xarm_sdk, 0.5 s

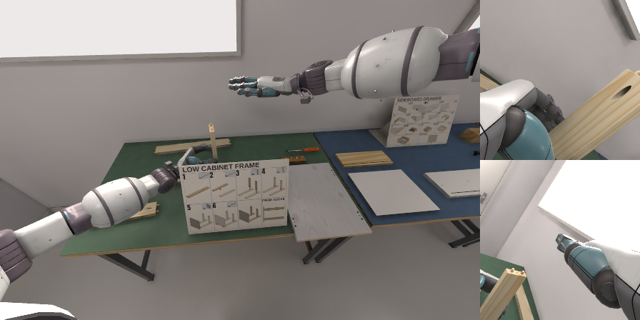R 755 -29 1189, 18 44 -88, 34 81 48, 33, tips 73 128 92, 37 174 124, 6 189 125. L 719 159 951, 24 -96 -15, -97 -24 -3, 54, tips 23 -23 153, 34 -97 154, 9 -97 154. Base. Head 2 46. Camera 124 3 1538, 70 3 -72, 4 -100 0
right.set_servo_cartesian([755.2, -29.3, 1189.1, 151.5, -0.1, 157.6])
right.set_gripper_position(239)
right.move_thumb(72.8, 127.6, 91.5)
right.move_index(36.8, 173.6, 124.3)
right.move_middle(6.3, 189.3, 125.5)
left.set_servo_cartesian([718.7, 158.6, 950.6, -169.2, -81.5, -86.6])
left.set_gripper_position(384)
left.move_thumb(23.4, -22.9, 153.0)
left.move_index(33.8, -97.4, 154.4)
left.move_middle(9.1, -96.8, 153.7)
base.move(0.0, 0.0, 0.0)
head.move(2.1, 45.9)

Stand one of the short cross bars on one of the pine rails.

right.set_servo_cartesian([756.0, -29.2, 1189.0, 151.5, -0.1, 157.6])
right.set_gripper_position(240)
right.move_thumb(73.0, 127.3, 92.2)
right.move_index(37.2, 176.8, 119.3)
right.move_middle(6.3, 189.4, 125.4)
left.set_servo_cartesian([717.8, 159.4, 944.9, -171.5, -81.0, -84.4])
left.set_gripper_position(280)
left.move_thumb(23.2, -51.9, 146.0)
left.move_index(32.5, -79.7, 151.6)
left.move_middle(8.1, -84.9, 151.7)
base.move(0.1, 0.0, 0.0)
